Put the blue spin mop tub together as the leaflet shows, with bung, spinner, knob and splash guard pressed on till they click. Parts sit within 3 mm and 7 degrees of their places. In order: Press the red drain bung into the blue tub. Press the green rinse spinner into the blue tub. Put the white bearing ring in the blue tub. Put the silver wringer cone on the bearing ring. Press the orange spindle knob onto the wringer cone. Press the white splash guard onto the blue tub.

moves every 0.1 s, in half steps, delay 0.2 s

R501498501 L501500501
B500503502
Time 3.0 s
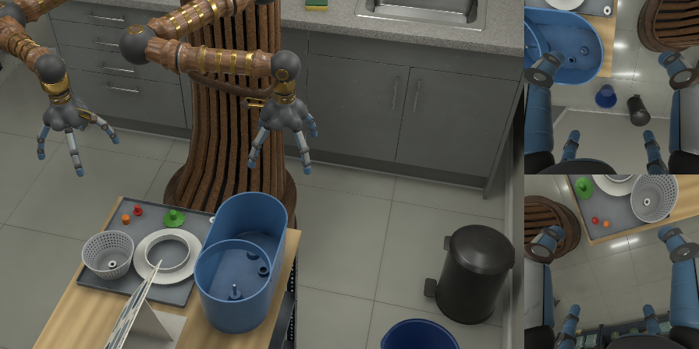C545 R352829608505600497403504475196t500390679i609500679m500609679r391500679e292773697 L504821596498600499442500581196t500610679i610500679m500390679r390500679e407753629

B501512506
B501523512
B502535518
L514504497 B502545523
B503552527
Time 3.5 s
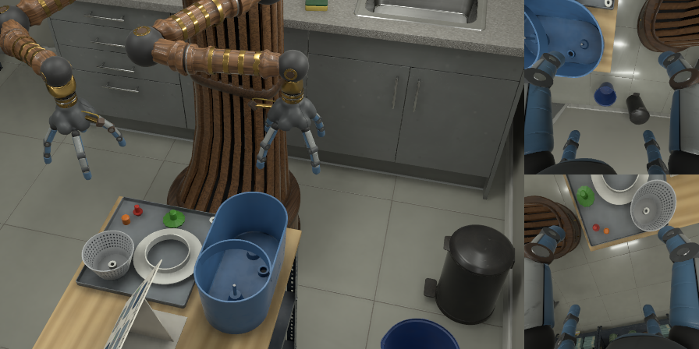C545 R360829603506600497404505473196t500390679i609500679m500609679r391500679e298773691 L513821594499600498440501580196t500610679i610500679m500390679r390500679e414753626

B502557530
B502561532
B502562532
B503561532
B502558530
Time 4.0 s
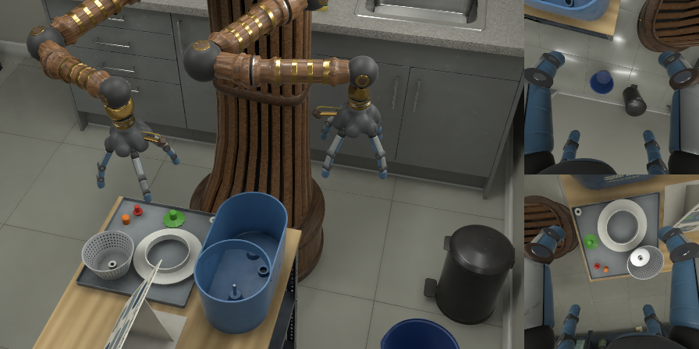C545 R405829579505600498407504462196t500390679i609500679m500609679r391500679e330773662 L558821588499600498431500573196t500610679i610500679m500390679r390500679e453753610

B502552528
B502545524
B502535519
B501524513
B501513507
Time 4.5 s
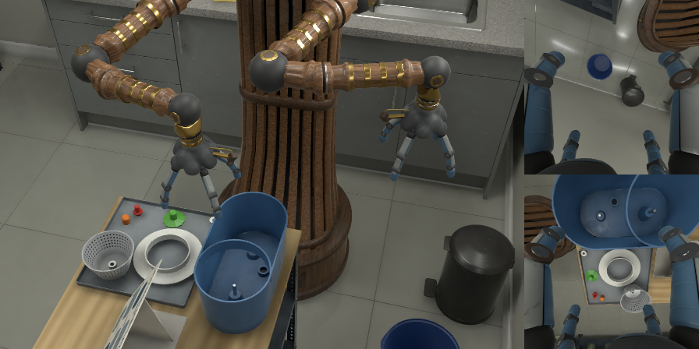C545 R449829562505600499412504453196t500390679i609500679m500609679r391500679e367773636 L600822587498600498424500565196t500610679i610500679m500390679r390500679e495753597

hold
hold
hold
hold
hold
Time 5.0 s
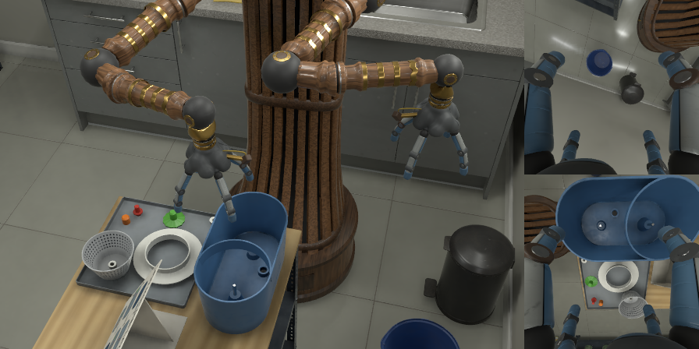C545 R455829560505600499413504451196t500390679i609500679m500609679r391500679e376773631 L606821587499600498423500564196t500610679i610500679m500390679r390500679e504753596

R486498509494498503500t500503500i498500500m500498500r502500500
R462500516487494507500t500508500i492500500m500492500r508500500
R443502525480490509500t500512500i488500500m500488500r512500500
R433502530475488512500t500510500i489500500m500489500r511500500e445498558
R433504530473488513500t500508500i489500500m500489500r511500500e443494562
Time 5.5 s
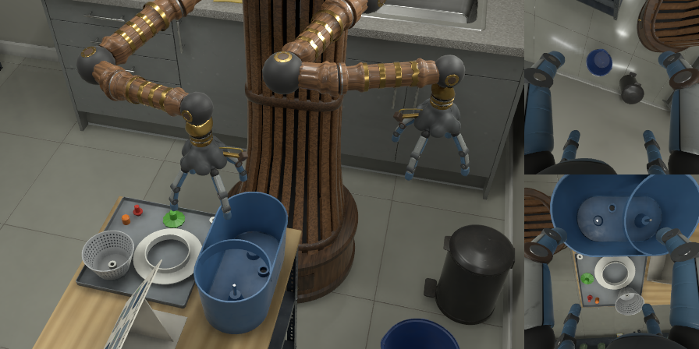C545 R450829562502600493414498448188t500396679i604500679m500604679r396500679e372773634 L607822587499600498423500564196t500610679i610500679m500390679r390500679e504753595

R436506530475488515500t500505500i489500500m500489500r511500500e446496565
R438510530474488516500t500505500i489500500m500489500r511500500e451504569
R441510530472488515500t500506500i489500500m500489500r511500500e452506576
R440514534473488513500t500507500i489500500m500489500r511500500e453508585
R436518538473488513500t500508500i489500500m500489500r511500500e456512593
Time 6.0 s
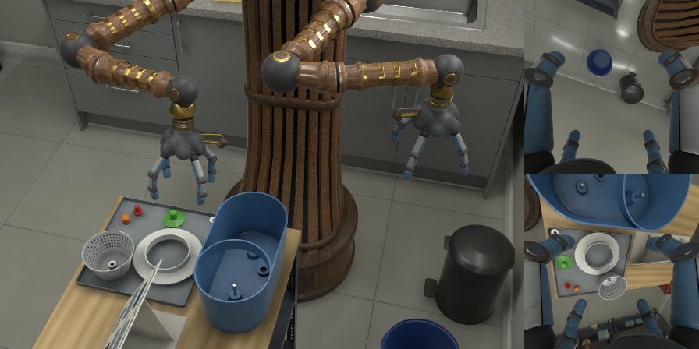C545 R432831569491594467423473442158t500409679i586500679m500586679r414500679e356772653 L606821587499600498423500564196t500610679i610500679m500390679r390500679e504753595

R432524543472488515500t500509500i489500500m500489500r511500500e457518606
R429528546476488513500t500509500i489500500m500489500r511500500e459520618
R429532548489484500500t500509500i488500500m500488500r512500500e462508632
R428536550504482487500t500509500i488500500m500488500r512500500e469490631
R430540550511482480500t500509500i488500500m500488500r512500500e476480624
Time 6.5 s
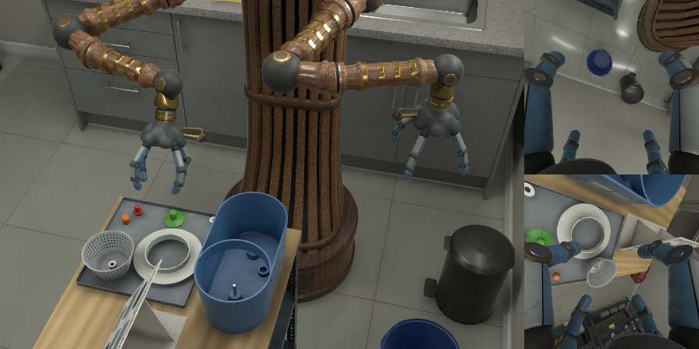C545 R413838579487582445435451442128t500422679i570500679m500569679r431500679e344776682 L606821587499600498423500564196t500610679i610500679m500390679r390500679e504753595

R435542548514480477500t500511500i488500500m500487500r513500500
R440544548515480476500t500512500i487500500m500487500r513500500
R442546547515480476500t500512500i487500500m500487500r513500500
R443552551515480476500t500513500i487500500m500487500r513500500
R443554551515480476500t500513500i487500500m500487500r513500500
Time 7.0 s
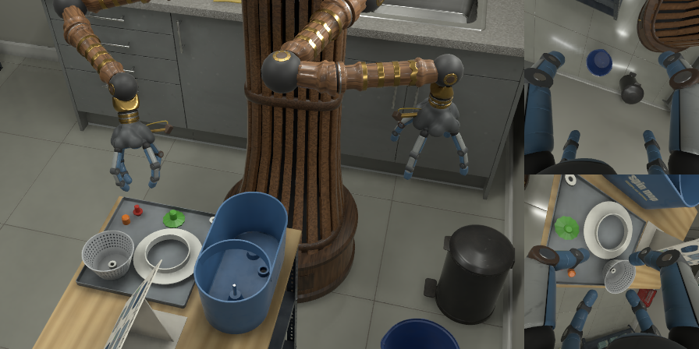C545 R395850593512588453439470427093t500439679i551500679m500551679r449500679e338771714 L606821588499600498423500564196t500610679i610500679m500390679r390500679e504753595

R445556552514480477500t500513499i487500499m500487499r513500499
R446556554515482478500t500513499i487500499m500486499r514500499
R450552549512484481500t500513500i487500500m500487500r513500500
R459544543510486484500t500511500i493500500m500495500r505500500
R468536536508490488500t500512500i495500500m500495500r505500500
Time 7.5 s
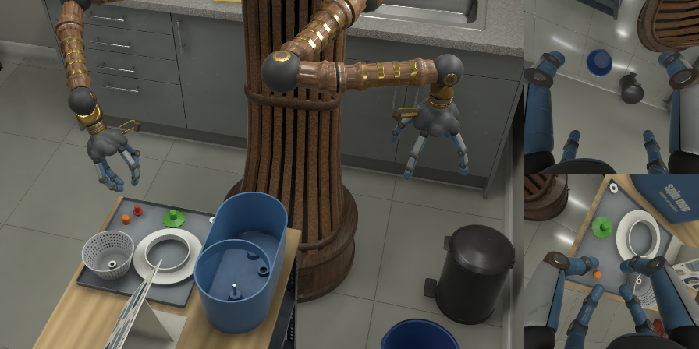C545 R380866608538587469449492414053t500459679i532500679m500531679r469500679e339772728 L606821587499600498423500564196t500610679i610500679m500390679r390500679e504753595

R478524523506494494500t500507500i498500499m500498499r502500499
R490512513504496498500t500506497i487500494m500486494r514500494
Rt500502500i498500500m500498500r502500500
Rt500502499i498500499m500498499r502500499
Rt500511495i488500493m500488493r512500493
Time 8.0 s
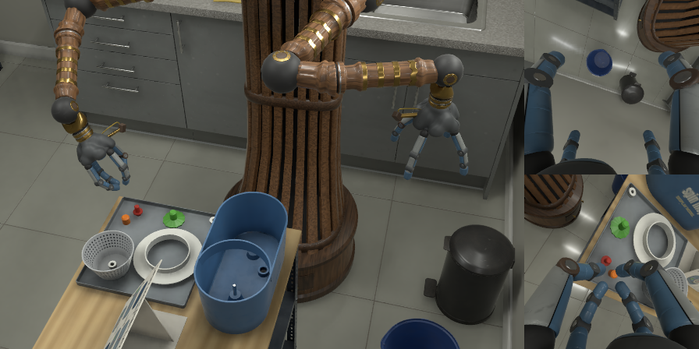C545 R374873615547585476455500411027t500473677i520500676m500520676r480500676e341779731 L606821587499600498423500564196t500610679i610500679m500390679r390500679e504753595

R501498501t500500501i503500502m500503502r497500502
Rt500500501i500500501m500499500r501500500
R501496501t500505498i492500496m500492496r508500496
R503496503t500499501i502500501m500503501r497500501e497492494
Rt500498502i507500503m500508504r492500504e497492494
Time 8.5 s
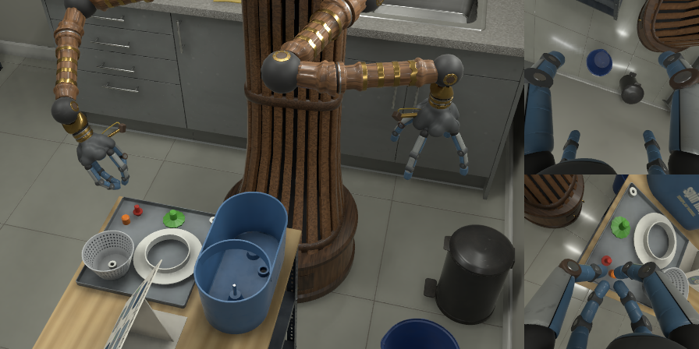C545 R374873615547585477455500411022t500476677i519500677m500518676r482500676e341779730 L606821587499600498423500564196t500610679i610500679m500390679r390500679e504753595

hold
hold
hold
R508518497
R518540492
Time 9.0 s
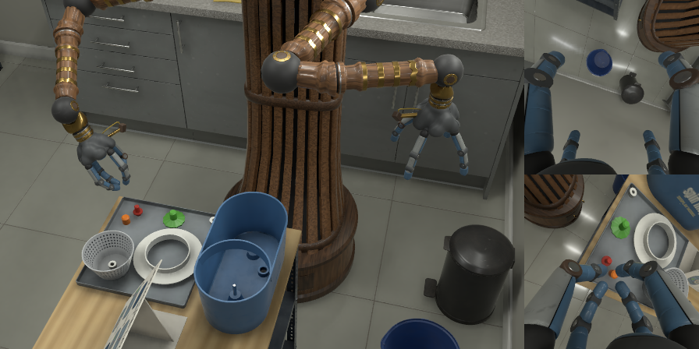C545 R374873615547585477455500411028t500476679i523500678m500523679r477500679e341778730 L606821587499600498423500564196t500610679i610500679m500390679r390500679e504753595

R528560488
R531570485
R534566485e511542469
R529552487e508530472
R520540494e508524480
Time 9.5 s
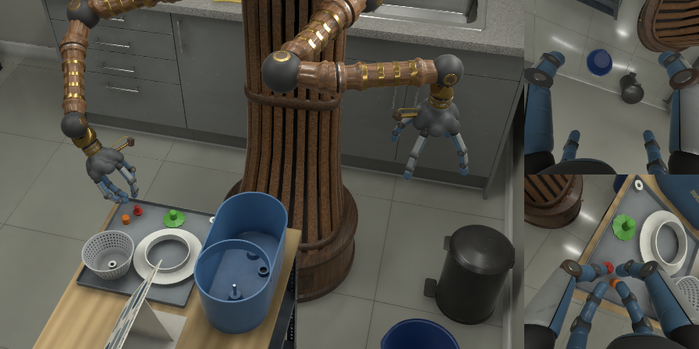C545 R380888611547585477455500410028t500476679i523500678m500524679r476500679e343786725 L606821587499600498423500564196t500610679i610500679m500390679r390500679e504753595

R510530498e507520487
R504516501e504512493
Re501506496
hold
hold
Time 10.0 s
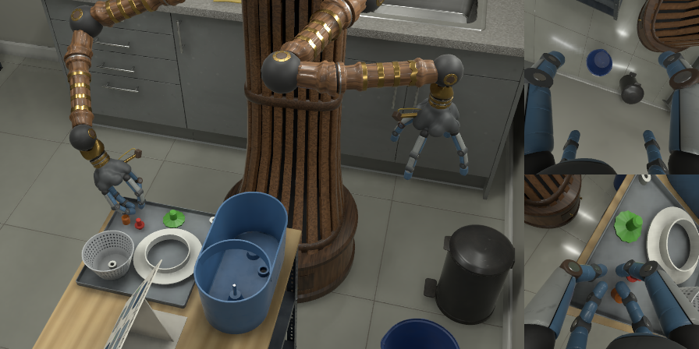C545 R383897610547585477455500411028t500476679i524500678m500524679r476500679e345793721 L606821587499600498423500564196t500610679i610500679m500390679r390500679e504753595

hold
hold
R494478503
R489460503500502500500
R493462496500514500500
R502478486499526499500e496486507
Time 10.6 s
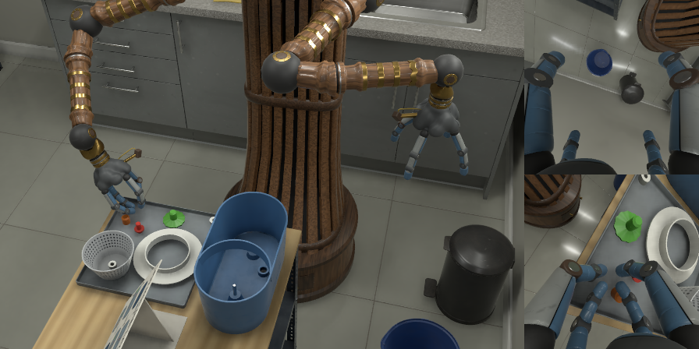C545 R382895610547585477455500411028t500476679i524500679m500524679r476500679e344792722 L606821587499600498423500564196t500610679i610500679m500390679r390500679e504753595

R509490479500532500500e497492503
R511494477500534500500e500500503
R515496478500536500500
R514498480499536501500
R512498478497536500500
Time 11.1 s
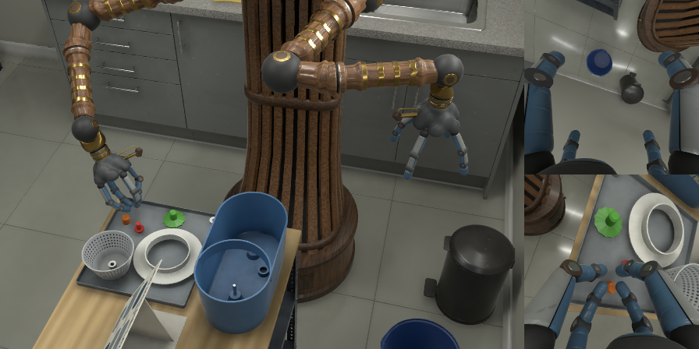C545 R382890605540585467436500423028t500476679i524500679m500524679r476500679e343788724 L606821587499600498423500564196t500610679i610500679m500390679r390500679e504753595

R514496477497536500500
R514498477500536500500e510524496
R516500474500534500500e513534493
R516510471499524501500e517542485
R516522471499514501500e516542477
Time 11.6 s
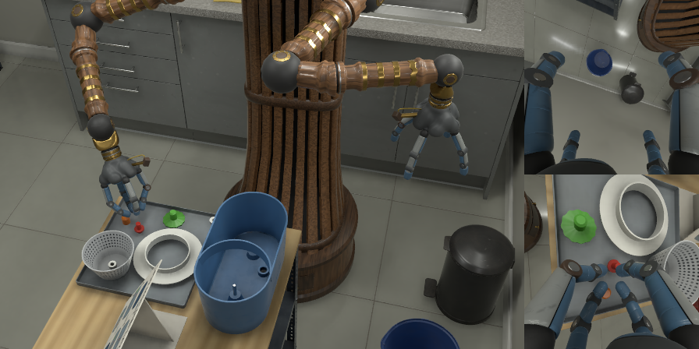C545 R384890598527585455414501450028t500476679i524500679m500524679r476500679e345792725 L606821588499600498423500564196t500610679i610500679m500390679r390500679e504753595

R511528480e512530478
R508528491
R504516498
hold
hold
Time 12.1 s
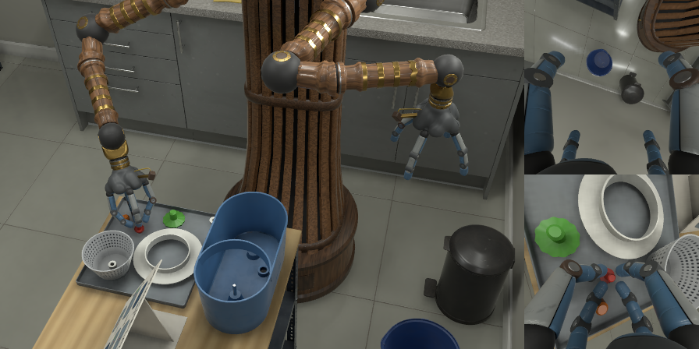C545 R387896592521585452408500460028t500476679i524500679m500524679r476500679e348801721 L606821587499600498423500564196t500610679i610500679m500390679r390500679e504753595

hold
R501498501
hold
Rt500505500i496500500m500495500r505500500
hold
Rt500505500i495500500m500494500r506500500
Rt500505500i495500500m500494499r506500499
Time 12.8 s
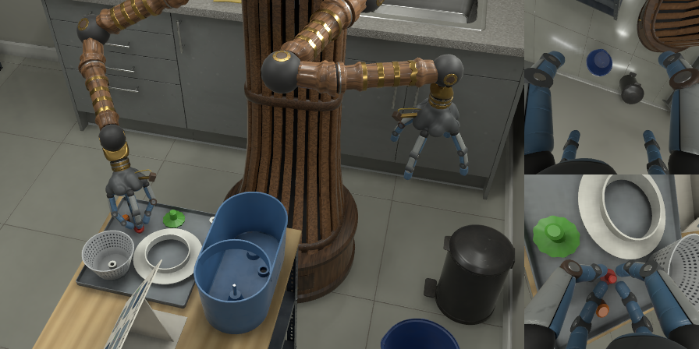C545 R387897592521585452408500460027t500477679i523500679m500523679r477500679e349801721 L606821587499600498423500564196t500610679i610500679m500390679r390500679e504753595

Rt500505500i495500500m500494499r506500499
Rt500505500i495500500m500494500r506500500
Rt500501499i498500499m500498499r502500499
Rt500509494i485500491m500485491r514500491
Rt500518488i472500481m500473481r527500481
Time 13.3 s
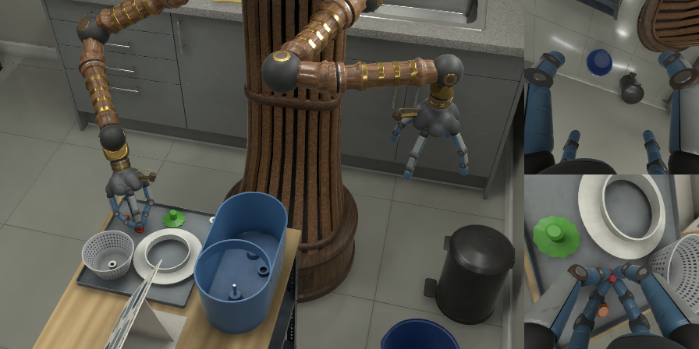C545 R387896592521585452408500460013t500484680i518500680m500516680r484500680e349801721 L606821587499600498423500564196t500610679i610500679m500390679r390500679e504753595

Rt500524484i465500474m500466474r534500474
Ri467500476m501467475
Rr532501476
R501488501t500522485
R501470501
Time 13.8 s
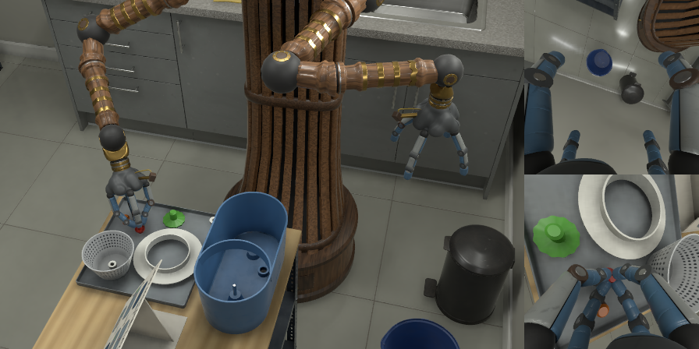C545 R387897592521585452408500460009t500486678i515500678m499514678r486500678e349801721 L606821587499600498423500564196t500610679i610500679m500390679r390500679e504753595

R501446501
R501424501e482460499
R507406501e477448495
R513396498e477444492
R531400494503500500500e481454479
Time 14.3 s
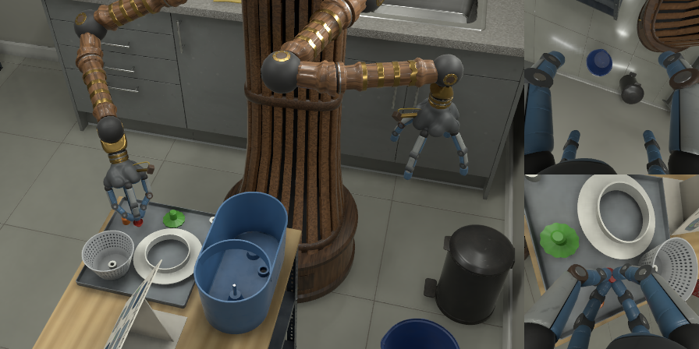C545 R387886592520585452408500461009t500486678i515500678m499514678r486500678e346796723 L606821587499600498423500564196t500610679i610500679m500390679r390500679e504753595

R556412487e486468462
R579428481e493484446
R590440478501500501500m503467475e498496432
R597448476e502500422
R600450476501498501500
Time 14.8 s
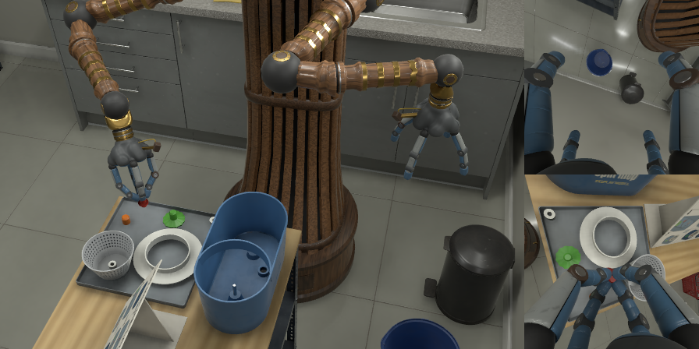C545 R398861589520586453408500461009t500486678i515500678m499514678r486500678e342785717 L606821587499600498423500564196t500610679i610500679m500390679r390500679e504753595

R600454476503498500500
R601460475e516506405
R604468475501500501500e523504395
R606474476e531508392
R608482476e541514393
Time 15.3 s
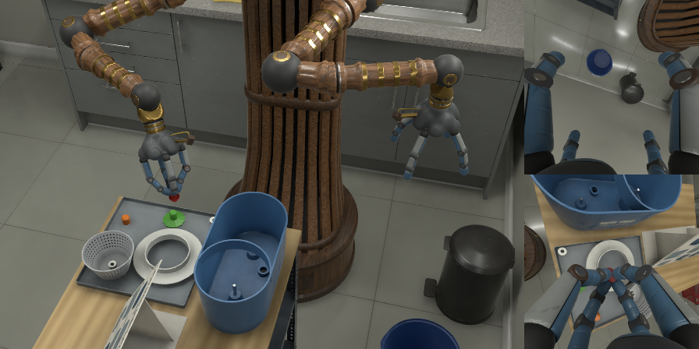C545 R425849582520587455408500460009t500486678i515500678m499514678r486500678e344786694 L606821587499600498423500564196t500610679i610500679m500390679r390500679e504753595

R608490473500500500500e548516394
R608500473e557516394
R607508475501500501500e563520399
R603512476e567522406
R598516478e567520418
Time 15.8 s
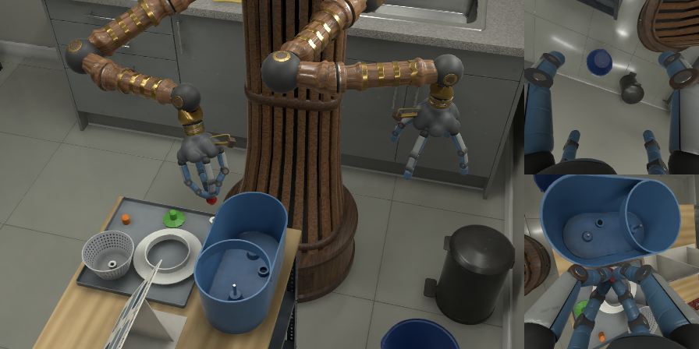C545 R453845574519588456408500461009t500486678i515500678m499514678r486500678e355789664 L606821587499600498423500564196t500610679i610500679m500390679r390500679e504753595

R583516482500500500500e559518435
R563512489e547514454
R538508495m504467475
R516502498
hold
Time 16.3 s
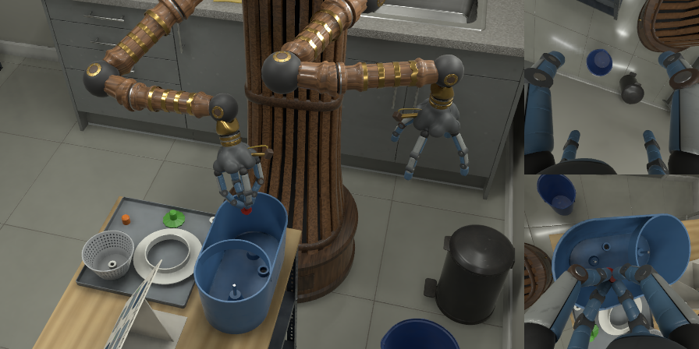C545 R477849568518589458408500461009t500486678i515500678m499514678r486500678e371793644 L607822587499600498423500564196t500610679i610500679m500390679r390500679e504753595

hold
hold
R506518497
R511538488499500501500
R515558478497500503500e527524489
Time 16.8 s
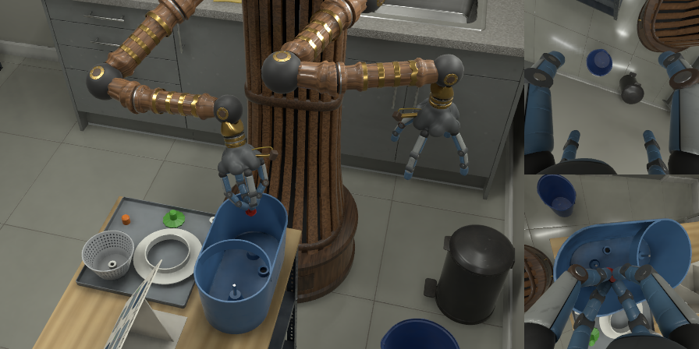C545 R479850568518589457408500461009t500486678i515500678m500514678r486500678e373794643 L606821587499600498423500564196t500610679i610500679m500390679r390500679e504753595

R518572470e531526488
R519580466e535532489
R517584461e537536491
R517584461e538534489
R515578461e538532489
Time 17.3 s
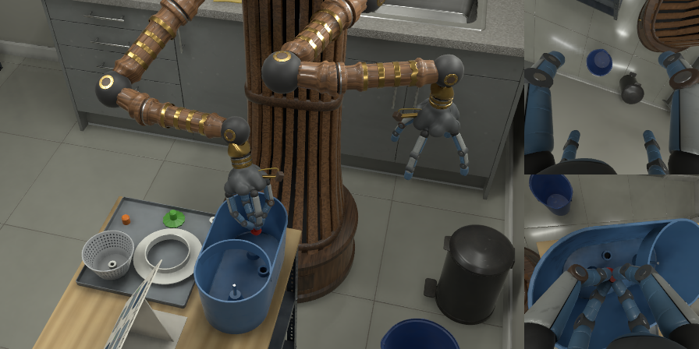C545 R483867561517589457408498461009t500486678i516500678m500514678r486500678e380801641 L606821587499600498423500564196t500610679i610500679m500390679r390500679e504753595

R513564469e535528492
R512550476e530522492
R507536484
R504526493i468500477m505467474
R501520499
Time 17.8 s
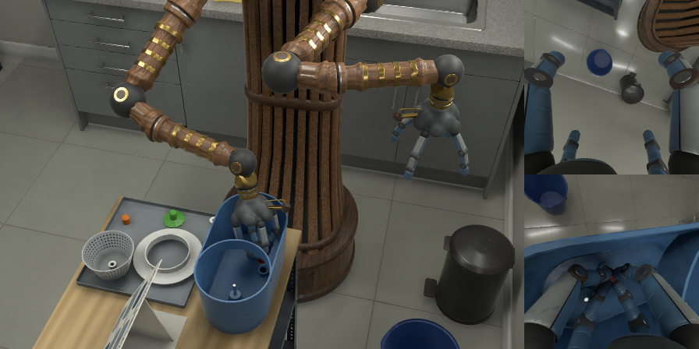C545 R487887551517589457408498461009t500486678i516500678m500514678r486500678e389809638 L606822587499600498423500564196t500610679i610500679m500390679r390500679e504753595

R500520500
R499520501
R500520503e507504498
R500522503
R500524503
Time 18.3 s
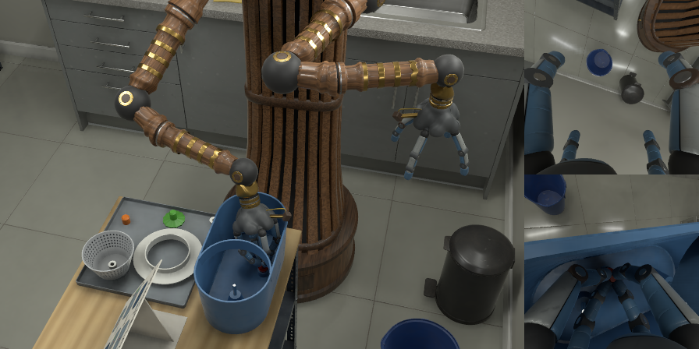C545 R487893549517588456408498461009t500486678i516500678m500514678r487500677e391812639 L606821587499600498423500564196t500610679i610500679m500390679r390500679e504753595

R499522501m503467476r530499478
Ri466501476m498468476r531499477
hold
hold
R501506501t500517490i473501483m499474483r524499484
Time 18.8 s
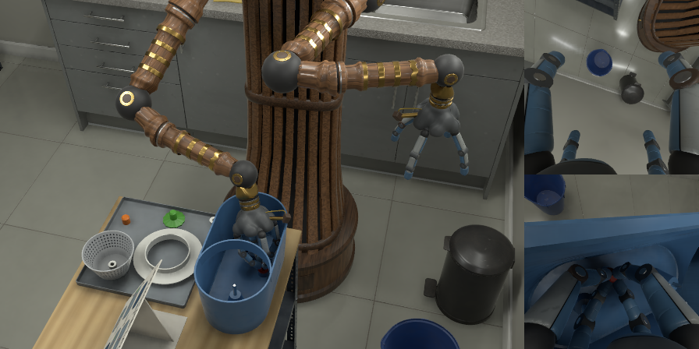C545 R487895549517588456408498461008t500486677i517499678m501514678r487501677e391813639 L606821588499600498423500564196t500610679i610500679m500390679r390500679e504753595

R501502501t500506497i490500495m500491495r509500495
R501498501t500499500i501500500m501500500r499500500
R500494503t500499500i501500500m500501500
Rt500498499i502500499m500501499r498500499
R501494501t500498499i502500499m500502499r498500499
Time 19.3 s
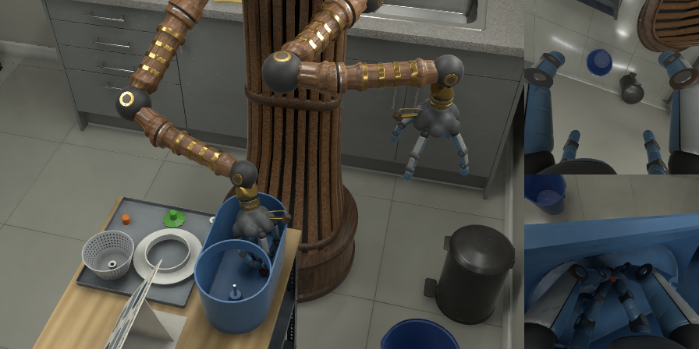C545 R487895549517588456408498461011t500485678i517499678m501516679r486501678e391813639 L606822587499600498423500564196t500610679i610500679m500390679r390500679e504753595

R501492501t500495499i505500500m500505499r494500500
R502490504t500495501m500506500r493499501
R497480511t500496501i503501501r494499502
R492464517t500498501m499503501e484482499
R488444527r498500501e475474501
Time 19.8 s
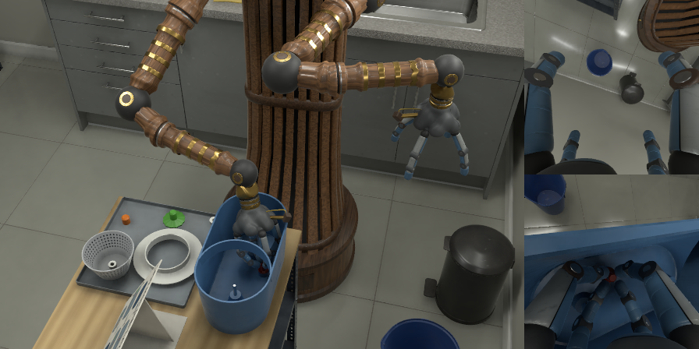C545 R488894549517588456408498461021t500480677i522499678m501520678r481501677e391812639 L607821587499600498423500564196t500610679i610500679m500390679r390500679e504753595

R487426537t500499501e468470505
R486414544e463468507
R483406547e462462505
R479406549e461462509
R474408547501498501500e461458509
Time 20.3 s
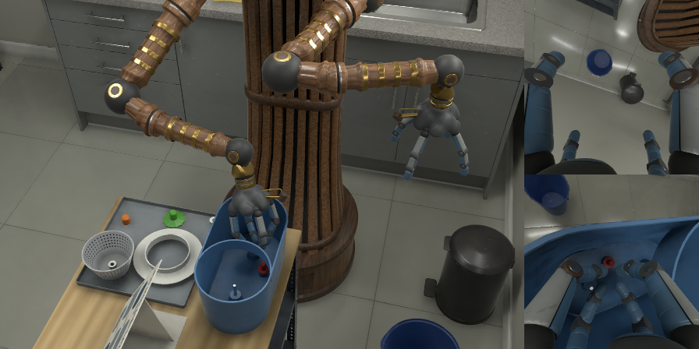C545 R484877557517588456408498461027t500477679i523500679m500523679r477500679e383806641 L606821587499600498423500564196t500610679i610500679m500390679r390500679e504753595

R470422543502490507500e462452505
R466440536502482513500e465444502
R465456528500474517500e467438499
R468466522499470518500e474436495
R469474521500468520500
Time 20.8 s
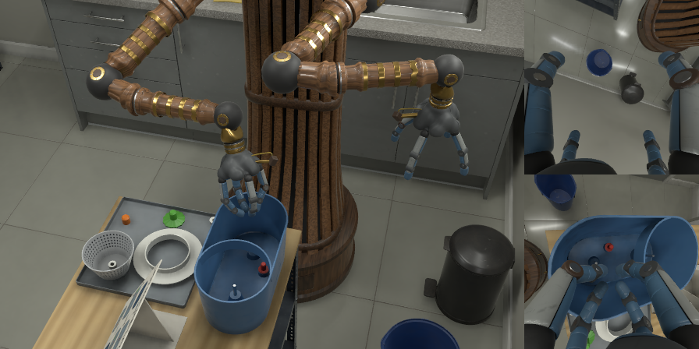C545 R477855569516589457411494454027t500477679i523500679m500523679r477500679e371794644 L606821587499600498423500564196t500610679i610500679m500390679r390500679e504753595

R469476521500468520500
R468476519500468520500
R468478519500468520500e480438500
R468478516500468520500e484436499
R471478516500468520500e486440500
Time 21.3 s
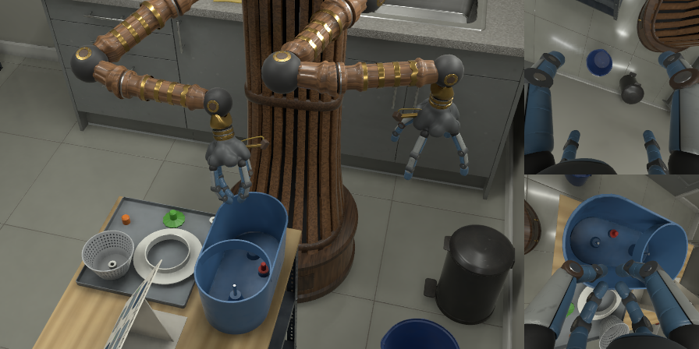C545 R467848575513591460431479430027t500477679i523500679m500523679r477500679e364778645 L606821587499600498423500564196t500610679i610500679m500390679r390500679e504753595

R472478518499468518500e487446505
R471480519498468520500e490444504
R469480518499468521500
R469480518500468520500
R469480518500470520500
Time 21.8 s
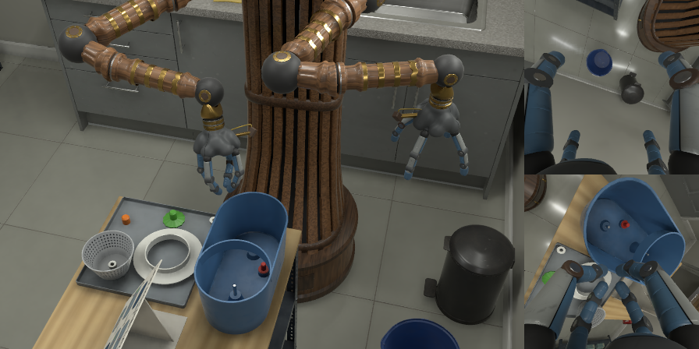C545 R459843579507592462461468414027t500477679i523500679m500523679r477500679e359761646 L606821587499600498423500564196t500610679i610500679m500390679r390500679e504753595

R469482521499470518500
R467486521499468518500
R462488522500468520500e491446519
R454490528503468517500e484444532
R443490531505466513500e474450553
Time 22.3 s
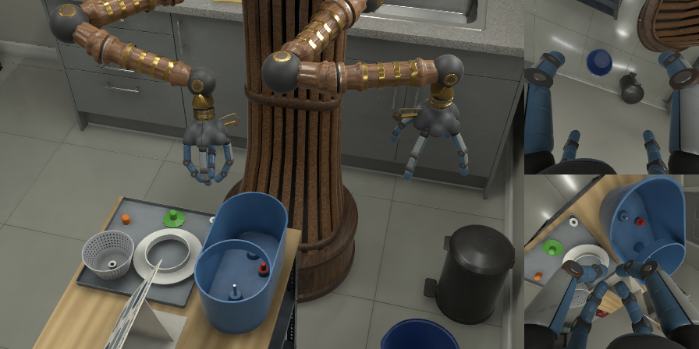C545 R449838584502593463495463407027t500477679i523500679m500523679r477500679e355747651 L606821587499600498423500564196t500610679i610500679m500390679r390500679e504753595

R437496534507464510500e470456563
R437506534509466508500e469462564
R441510530510466507500e477466556
R447514527510464507500e484470546
R454518525510464507500e491476533
